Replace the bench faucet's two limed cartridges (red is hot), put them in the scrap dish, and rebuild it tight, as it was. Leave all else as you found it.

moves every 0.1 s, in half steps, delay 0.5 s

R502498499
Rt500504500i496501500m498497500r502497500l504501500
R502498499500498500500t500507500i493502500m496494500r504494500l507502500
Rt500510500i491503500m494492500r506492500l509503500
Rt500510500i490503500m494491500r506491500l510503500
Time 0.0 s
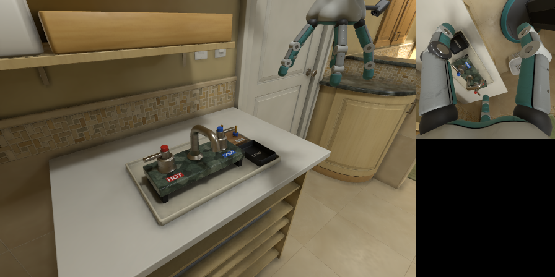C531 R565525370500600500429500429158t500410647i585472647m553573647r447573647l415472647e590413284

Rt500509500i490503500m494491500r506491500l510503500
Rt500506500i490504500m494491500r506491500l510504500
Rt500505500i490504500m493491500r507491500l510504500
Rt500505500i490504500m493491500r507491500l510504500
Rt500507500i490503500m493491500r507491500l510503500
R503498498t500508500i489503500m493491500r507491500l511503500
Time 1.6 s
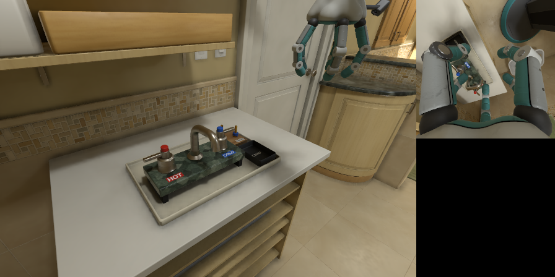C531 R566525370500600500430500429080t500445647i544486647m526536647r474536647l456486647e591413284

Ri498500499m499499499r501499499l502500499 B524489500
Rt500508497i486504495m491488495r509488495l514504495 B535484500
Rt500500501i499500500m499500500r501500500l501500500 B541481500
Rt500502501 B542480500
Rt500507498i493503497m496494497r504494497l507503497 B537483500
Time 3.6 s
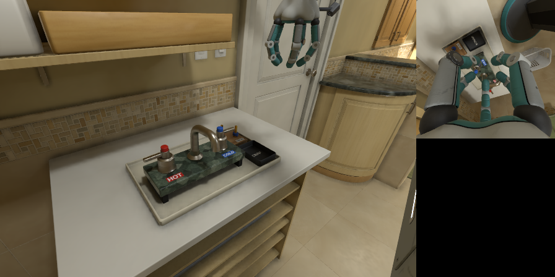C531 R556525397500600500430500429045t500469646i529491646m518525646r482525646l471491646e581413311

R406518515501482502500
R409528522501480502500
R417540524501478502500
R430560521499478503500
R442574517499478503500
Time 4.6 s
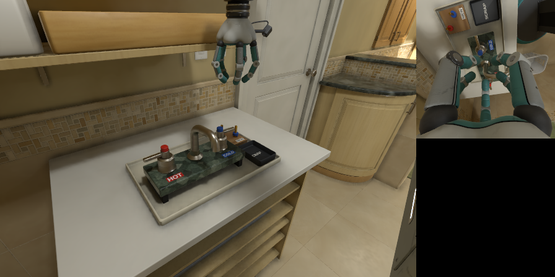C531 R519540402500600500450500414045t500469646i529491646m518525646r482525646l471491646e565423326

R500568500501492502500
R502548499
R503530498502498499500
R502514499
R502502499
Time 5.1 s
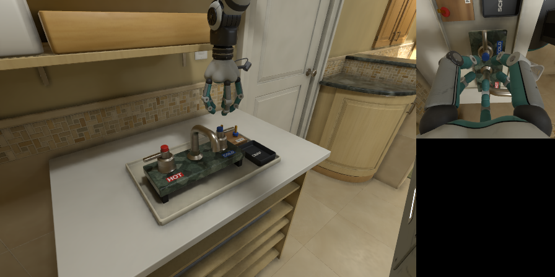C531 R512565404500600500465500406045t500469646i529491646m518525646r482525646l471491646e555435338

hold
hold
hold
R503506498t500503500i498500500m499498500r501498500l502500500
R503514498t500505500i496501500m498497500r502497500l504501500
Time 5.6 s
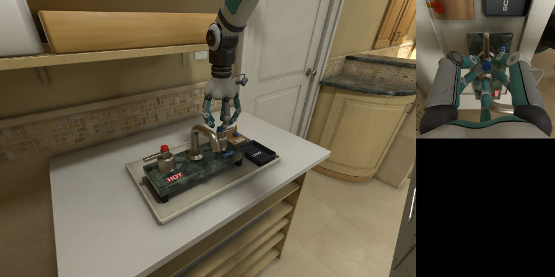C531 R512574405500600500468500405045t500469646i529491646m518525646r482525646l471491646e552441342

R503520498
R502518499499500503500t500505500i496501500m497497500r503497500l504501500
R501514497t500505500i496501500m497497500r503497500l504501500
R503506498t500505500i496501500m497497500r503497500l504501500
R503502498t500505500i496501500m498497500r502497500l504501500
Rt500505500i496501500m498496500r502496500l504501500
Rt500505500i496502500m498496500r502496500l504502500
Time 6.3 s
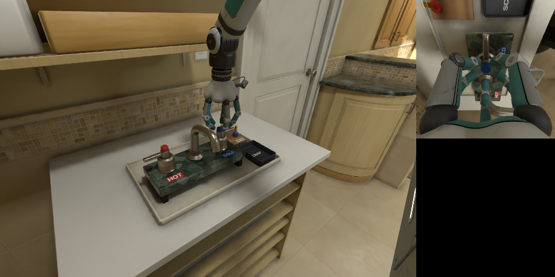C531 R512577404500600500468500405039t500474646i526492646m517523646r483523646l474492646e551442343

Rt500505500i496502500m498496500r502496500l504502500
Rt500500499i496502500m497497500r503496500l504502500
Rt500499499i496501500m497497500l504501500
Ri495501500m497496500r503496500l505501500
Rt500501500i499500499m499499499r501499499l501500499
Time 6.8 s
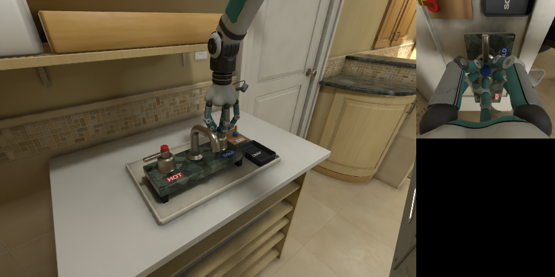C531 R512579404499600500468500405027t500481647i521493646m513519646r487519646l479493646e551443344

Rt500511495i486505491m491488491r509488491l515505491
Rt500521488i473509480m484478480r517478480l527509480
Rt500526482i466511471m479472472r521472472l534512471
Rt500524483i467511473m480473474l533511472
Rl532511473
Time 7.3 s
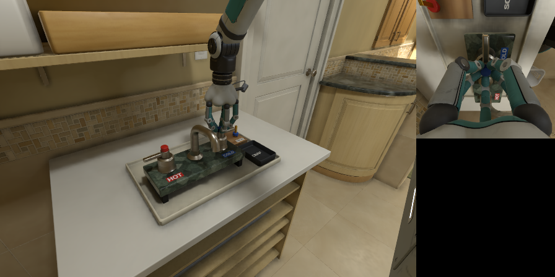C531 R512579404499600500468500405020t500482646i516494647m511514647r489514647l484494647e551443344

Rr521473474
R502494499
hold
R501494497
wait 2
R501488497
R502482499
R502478499
R502480499
R502478499
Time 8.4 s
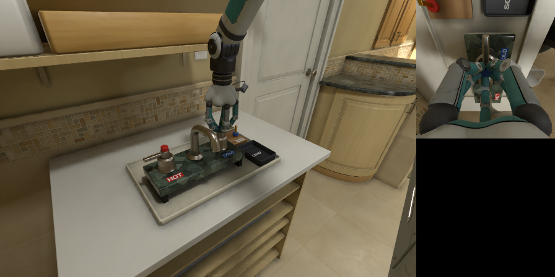C531 R512580404499600500468500405015t500485645i514495645m510512645r490512645l485495645e551444344

R502478499
R502480499i468510474m479474474r522473474l532511474
R502482499
hold
hold
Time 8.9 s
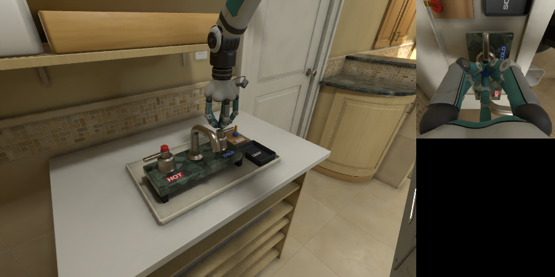C531 R512575404499600500468500405015t500485645i514495645m510512645r490513645l485495645e552442343

hold
hold
hold
hold
hold
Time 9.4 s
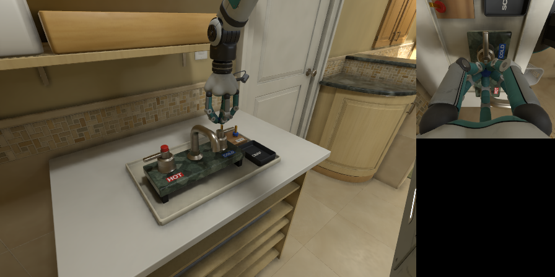C531 R512572404499600500468500405015t500485645i514495645m510513645r490513645l485495645e553439341

R503500501
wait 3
R506482498t500519488i475509482m482480482r518479481l526508482
R515466497t500514492i481507488m485485488r514484487l519506488
R542456498t500511494i485506491m488489491r512488491l515505491
R572460500t500509495i488504493m490491493r510491493l512504493
R592484501t500507496i490503495m492493494r509492494l510504495
R600510503t500506497i492503496m493494496r508493495l508503496
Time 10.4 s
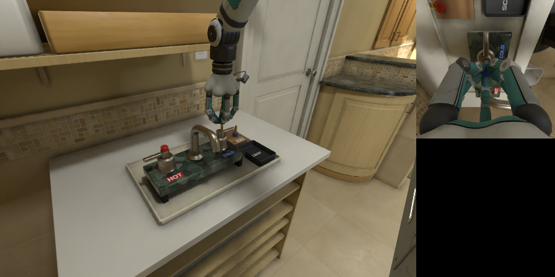C531 R512572404499600500468500405015t500485645i514495645m510513645r490513645l485495645e553440341

R599532504t500505498i493502497m494495496r507494496l507503497
R594544504t500504498i494502497r506494496l506502497
R590552502i495502497m494496497r506495496
R589554500l506502497
R588558501t500504498m495496497l505502497
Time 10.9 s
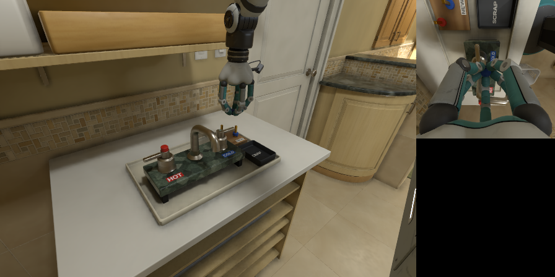C531 R525564404499600500468500405017t500485645i515496646m510514646r490514646l485495646e561432338

R586560503i495502498r505495497
R584560504m495496497
R582560503t500503498i496501498
R580564504
R577568504l504502498
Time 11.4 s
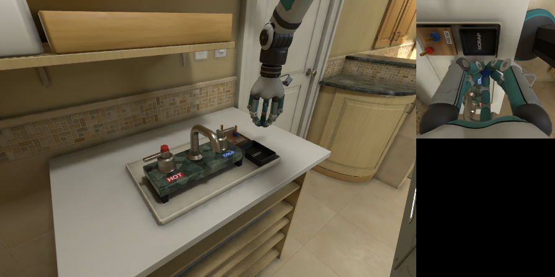C531 R550576405499600500468499405018t500484646i516496646m510515646r490515646l484495646e570434344

R566570501
R555568499
R539560500
R522552500
R509538499
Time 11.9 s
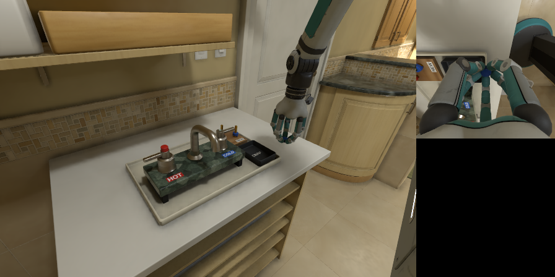C531 R572593407499600500468499405018t500484645i516496646m510515646r490515647l484495646e579443354

R503524498
R501508497
hold
hold
hold
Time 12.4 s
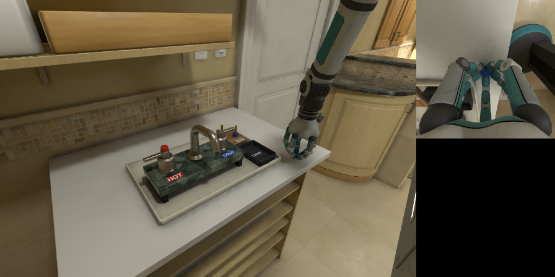C531 R585610408499600500468499405018t500484645i516496646m510515646r490515647l484495646e586456363

hold
hold
R499498498
hold
R499498498
hold
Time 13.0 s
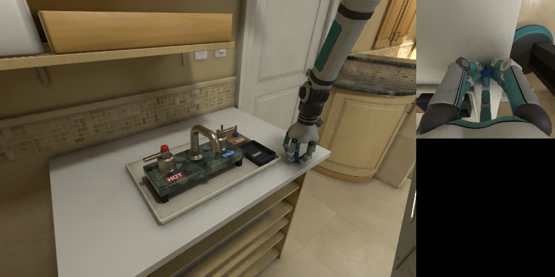C531 R585614408499600500468500405018t500484645i516496646m510515646r490515647l484495646e587459364

hold
R501498497500498500500t500502499i498501499m498498498r502497498l502501499
Rt500499500i499500500m500499500r500499500l501500500
Ri501500500m500501500r500501500l499500500
R501498497500498500500t500499500m500501500r500501500
Rt500499500i501500500m500501500r500501500l499500500
R499494498i502499500m501501500r499501500l498500500
R499480498502502499500t500495500i505498500m503504500r497505500l495498500
R496462498t500491501i509497500m505507500r495507500l491497500
R479438497500502500500t500488501i511496500m507509500r494509500l489496500
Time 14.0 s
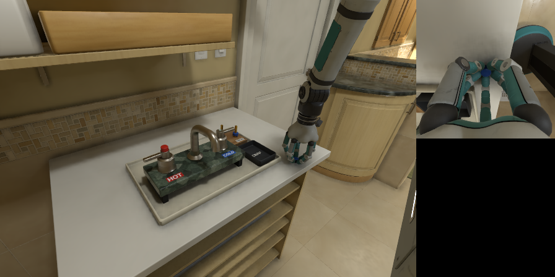C531 R585614408499600500469500405020t500483646i517495647m511515647r489515647l483495647e586459364

R459420496t500490501i510496500m506508500r494507500l490496500
R437418496m504505500r496505500
R422426492t500497500
R413434493
R412438494
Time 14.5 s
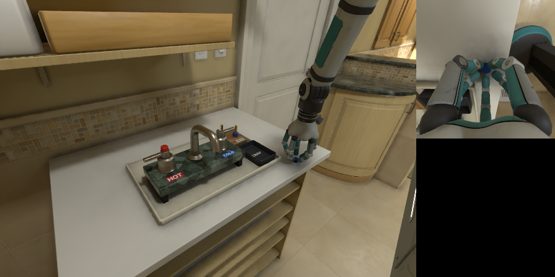C531 R584610408500600500469500405029t500478646i521494646m513519646r487519647l479494646e586455363

R410440495
R410440495
R408444496
R406448496
R403454495
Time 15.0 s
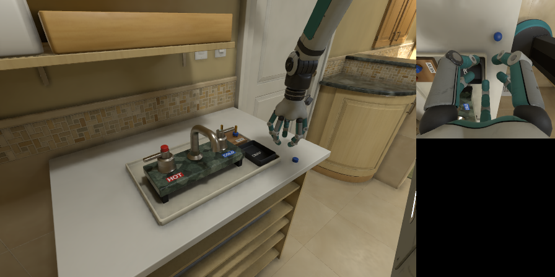C531 R567590407500600500468500405048t500468647i531490646m519526646r481526647l469490646e577442353

R402460494
R400476495
R400494495
R415518495
R436532495
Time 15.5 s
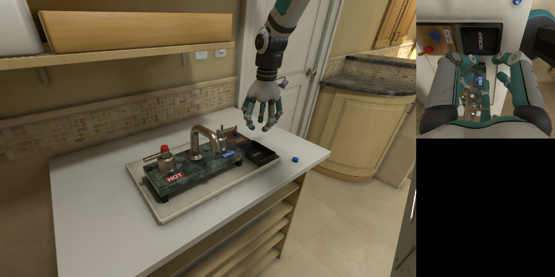C531 R543575406500600500468500405049t500468647i531490646m519526646r481526647l469490646e566435344

R466536496
R489528498
R502514499
hold
hold
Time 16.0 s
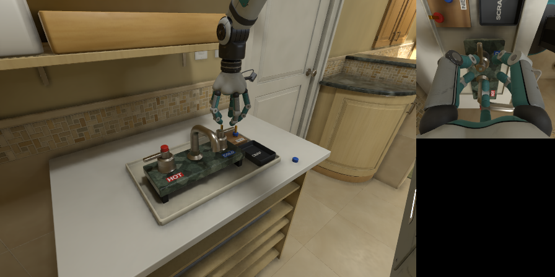C531 R516572404500600500468500405049t500468647i531490646m519526646r481526647l469490646e555438341

hold
hold
hold
hold
R503498501
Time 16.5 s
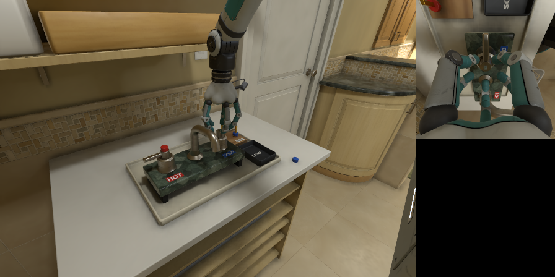C531 R512578404500600500468500405049t500468647i531490646m519526646r481526647l469490646e551443343

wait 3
R503508498t500504500i497501500m498497500r502497500l503501500
R503518498t500505500i496501500m497496500r503496500l505501500
R502524499t500505500r503496500
R501522502t500505500i496501500m497496500r503496500l505502500
R502514499t500505500i496502500m497496500r503496500l505502500
R502508499t500505500i496502500m497496500r503496500
Rt500505500i496502500m497496500r503495500l505502500
Rt500505500i496501500m497496500r503495500l505502500
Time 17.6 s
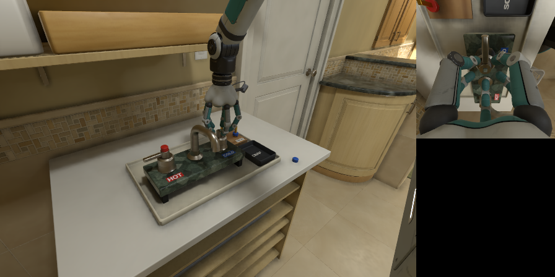C531 R512581404500600500468500405042t500472647i529491646m517524647r483524647l472491647e551444344

Rt500501500i495501500m497496500r503495500l505502500
Ri500499500m497496500r504495500l505502500
Rm497496500r501499500l505502500
Rm500499500r501500499l505501500
Rt500502499i497501499m498498499r503497498l502500499
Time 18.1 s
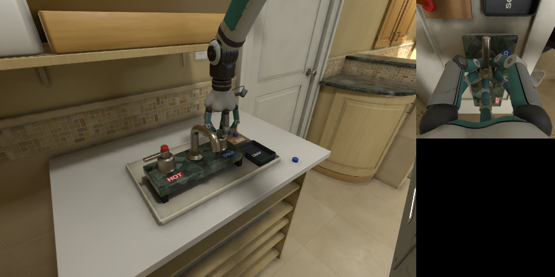C531 R512584404500600500468500405029t500478647i524493647m513519647r486518647l478493647e550446346

Rt500508496i489503495m494492494r508490494l509503494
Rt500513494i482506491m488485490r512484490l516505490
Rt500516492i479506489m486481486r514481487l520507487
R504494499t500514493i483504491m487484488r512483488l518507488
R504480499t500511494i485502493m488486490r511485490l516506490
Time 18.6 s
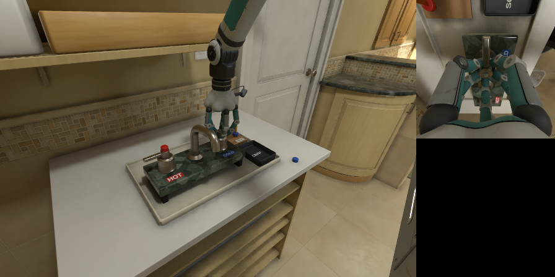C531 R512584404500600500468500405025t500478647i524493647m512515648r488516647l483494648e550446346

R506462501t500510495i487502494m489487491r510487491l514506491
R517442503i488501494m490488491l513506492
R533432507t500509496i489501495m490489492r509488492
R563444515t500507496i491500496m491491493r508491494l510505494
R585468523t500506497i492499497m492493495r507492495l508504495
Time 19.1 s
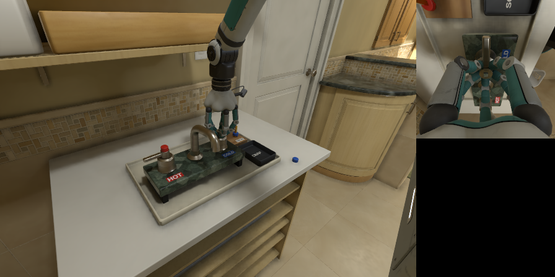C531 R512583404500600500469500405019t500481646i519495645m511514646r490513646l485495646e550446346

R597500526t500507496i491500496m491492494l509505494
R597524529t500508496i490500495m490491493r508490494l510505494
R593540527t500509496m490490493l511506494
R590546526
R587552526502498499500
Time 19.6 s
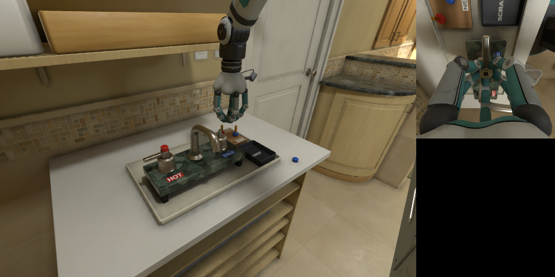C531 R521570406499600500468500405020t500480646i520495646m511514646r490513647l485495646e556438342

R586554524
R584556525
R583558526
R580560526
R576562524
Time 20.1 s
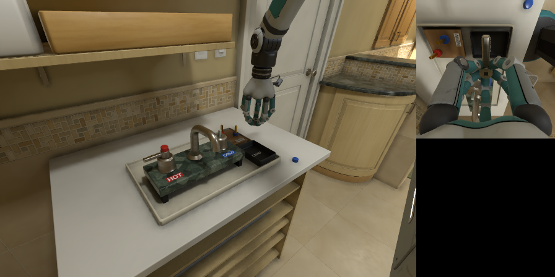C531 R545579414499600500469499405020t500480646i520494646m511514647r490513647l484495646e566440348

R568564519
R559564516500498500500
R539558512
R523550506i490499496m489491493r508491494
R510536501
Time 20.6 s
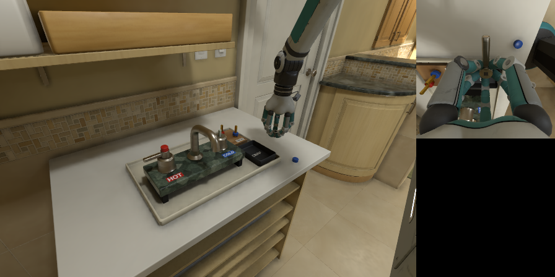C531 R567595422499600500469500405020t500480646i520494646m511514647r490513647l484495646e576450359

R503524498
R501510497502500499500
hold
hold
Rt500506497i492499497m491493494r506493495l508505495
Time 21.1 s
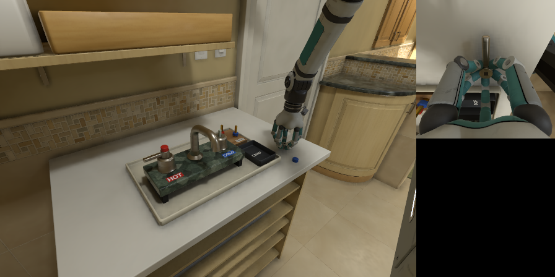C531 R579611425499600499470499405020t500480646i520494646m511514647r490513647l485495646e583464367

R501500497500498500500t500502499i497500499m497498498r502497498l503502498
Rt500499500i501500500m500501500r500501500l499500500
hold
Rt500499500i501499500m500501500r500501500l499500500
R501496497t500499500i501499500m501501500r500501500l499500500
R501480497t500497500i503498500m502502500r498502500l497499500
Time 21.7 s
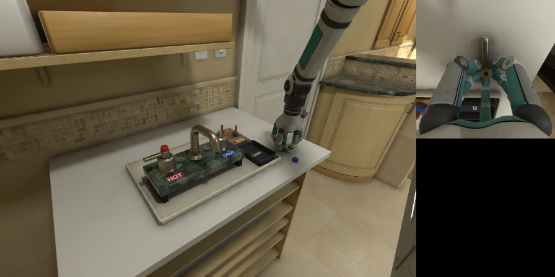C531 R579613425500600500470500405020t500480646i520494646m511514647r490513647l484495646e583466368

R498462497500506500500t500493500i507496500m505506500r495507500l492497500
R483438492500518500500t500489500i510495500m506509500r493510500l489496500
R462420487500528500500t500489500i512495501m507510500r492511500l487496500
R443418480500540500500t500489500i512496501m507510500r492511500l487496501
R429426473500552500500t500490500i511496500m507510500r492510500l487496500
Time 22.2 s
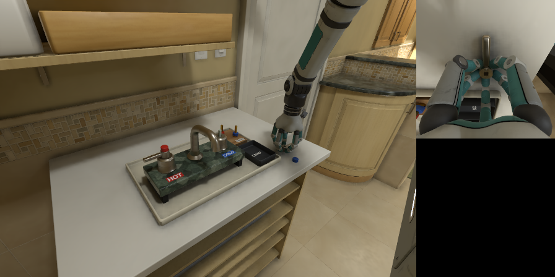C531 R579613425500600500471500404024t500478647i523494646m512516647r489515647l483494646e583466368

R421436471500560500500t500489500i511496500m507510500r493510500l488496500
R417440469500566500500t500493500i507498500
R414444469500570500500i503499500
R414446469498572501500
R413448467498574501500i499500500
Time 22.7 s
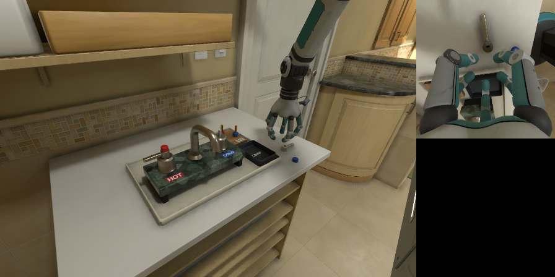C531 R570596423500600500448500414054t500464647i536488647m520527647r480528647l468489647e579454361

R411452468500574500500
R408460468500572500500
R407472469499568503500
R403490471499562503500
R406508474500554500500
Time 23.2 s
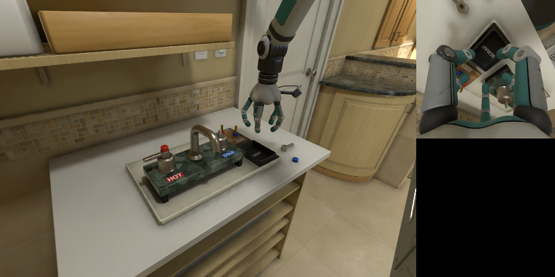C531 R547581415500600500408500461073t500455647i544486647m526536647r474536647l458486647e569442351

R423528479500542500500
R448542487499530503500
R476540492499518503500
R493530497500508500500
R502514499
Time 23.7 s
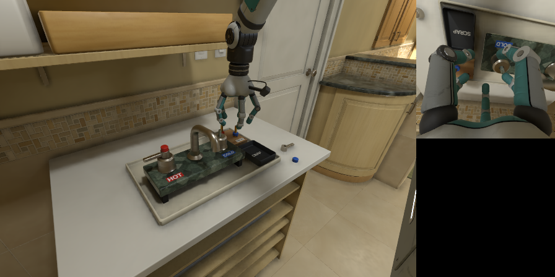C531 R522574407500600501402500521073t500455647i543486647m526536647r474536647l458486647e558438343

hold
hold
hold
hold
R503510501t500504500i497501500m498497500r502496500l503501500
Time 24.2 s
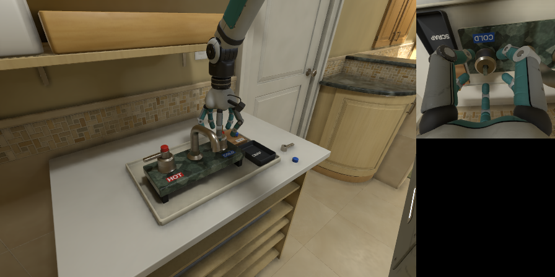C531 R512583404501600500408501540073t500455647i543486647m526536647r474536647l458486647e550445345

R503522501t500505500i495502500m497496500r503495500l505502500
R502528499t500505500m497496500r503495500
R502526499501502502500t500505500i495502500m497496500r504495500l505502500
R503520498t500505500i495502500m497496500r504495500l505501500
R503512498t500505500i495502500m497496500r504495500l505501500
Rt500505500i495501500m497496500r504495500l505501500
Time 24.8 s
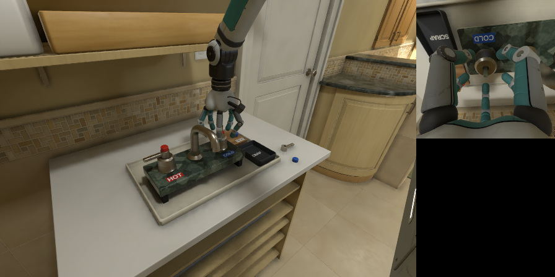C531 R512585404501600500408501540070t500457647i542486647m525535647r475535647l459486647e549446346

Rt500505500i495501500m497496500r504495500l505502500
Rt500505500i495501500m497496500r504495500l505502500
Rt500505500i495502500m497496500r504495500l505502500
Rt500501500i500501500m497496500r501499499l505502500
Rt500503499i496502499m497497499r504495498l503501499
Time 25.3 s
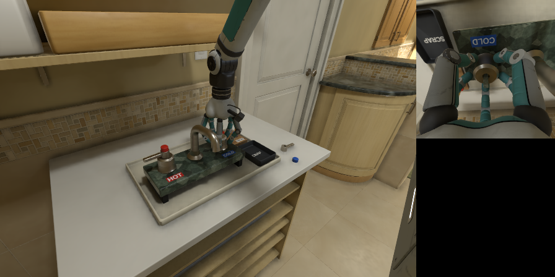C531 R512590404500600500409500541054t500465647i535489647m521529647r480527647l466489647e548450348

Rt500509496i488504495m493490495r508488494l511504495
Rt500515493i480506490m488484490r513482489l518506490
Rt500516492i478507489m487482489r514480488l520507489
Rt500516493
Rl519506491
hold
R502494499t500514494i481507491m489484491r512482490l518506492
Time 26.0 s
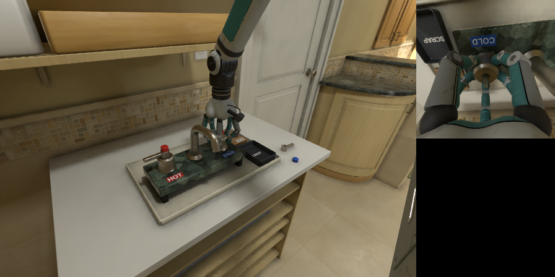C531 R512590404500600501409500541043t500470647i530490646m518524647r483523647l472491646e548450348

R502478499t500512495i484506493m490486492r511484491l515505493
R502456499t500511496i485505494m491487493r510486492l513505494
R502428499t500510496i486505494m492488494r509487493
R504408502t500509496i487505495m493489495l511504495
R516406509498498501500i488505495m493490495r508488494
R532418519
R556450537500498500500t500509497i489505496r508489495l510504496
R579482553500498500500m494491496
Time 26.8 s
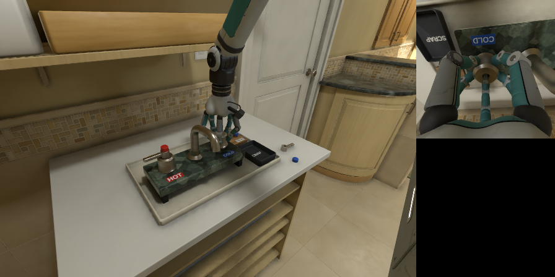C531 R512586404500600501409500541043t500470646i530490646m517524646r483523647l472491646e549447346

R589514558500496500500t500508497i489504496r507489495
R589534558500496500500
R586548556500496500500
R582554554500496500500
R581560552502496499500
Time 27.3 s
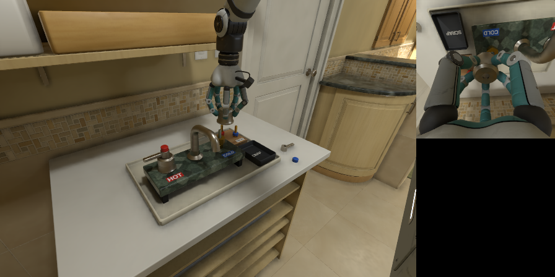C531 R518566408500600501408499540043t500470646i530490646m518524646r483523647l472491646e557437341

R578562551502496499500
R575564551502496499500
R569568550502496499500
R562572545502496499500
R553574539
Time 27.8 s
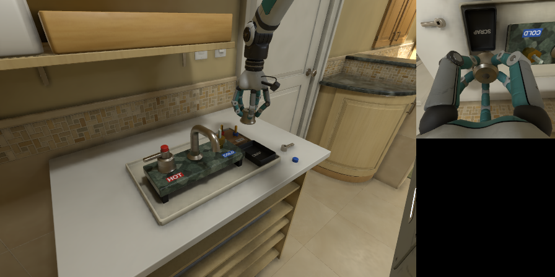C531 R541575424499600499407499536043t500470647i530490647m518524647r483523647l472491646e566444352

R537568526
R523558513502498499500
R511540505
R503526501
R499512498
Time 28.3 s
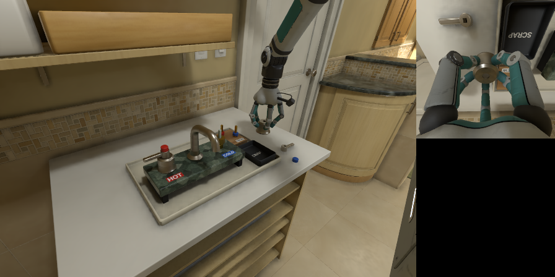C531 R560594438500600500406500533043t500470647i530490647m518524647r483523647l472491646e574461365

hold
hold
Rt500506498i492503497m496493497r505492497l507502498
R501498497500498500500t500502499i497501499m499497499r502497499l502501499
Rt500499500i501500500m500501500r500501500l499500500
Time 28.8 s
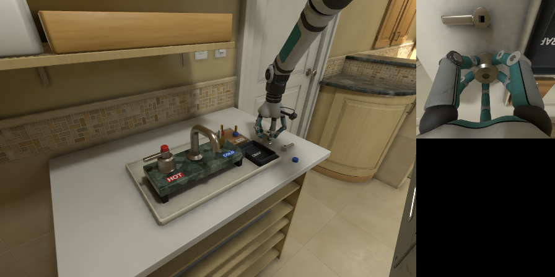C531 R566608442500600500405500531043t500470647i530490647m518524647r483523647l472491646e576474370

hold
Rt500499500i501500500m500501500r499501500
R499496496i501500500m501501500l499500500
R499482496t500497500i503499500m502502500r498502500l497499500
R498464497501504502500t500494500i506498500m504505500r495506500l493498500
R489438491501516502500r495506499
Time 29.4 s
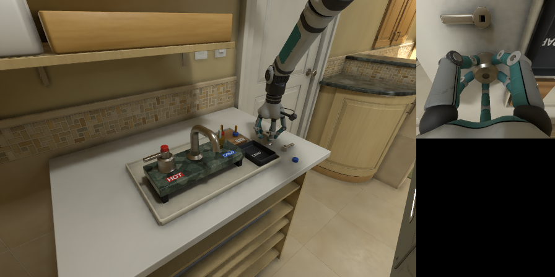C531 R566608442500600500405500531046t500468647i531489647m518525647r483524647l471490646e576474370

R476418482500528500500i503499500
R457414471500542500500i501500500
R442422460498554501500r500501500
R434432452498564501500
R432438452499570498500
R432446449499574498500
